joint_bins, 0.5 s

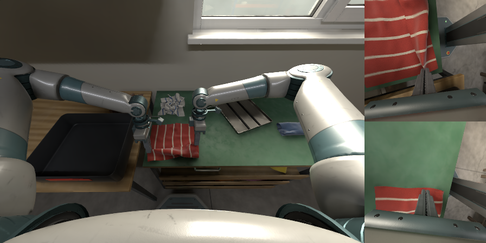R joints 87 26 -107 113 -85 75 -5, 442 -76 31, -26 0 -97, -97 -1 26, 2. L joints 93 38 -118 125 93 -68 -7, 401 174 27, -26 0 -96, -96 -1 26, 2. Torso joints 699. Base. Head 0 52. Camera 131 1 616, 61 0 -79, 0 -100 0

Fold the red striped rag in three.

127 128 126 129 122 126 131 1 127 128 127 129 122 129 132 0 128 128 128 128 128 128
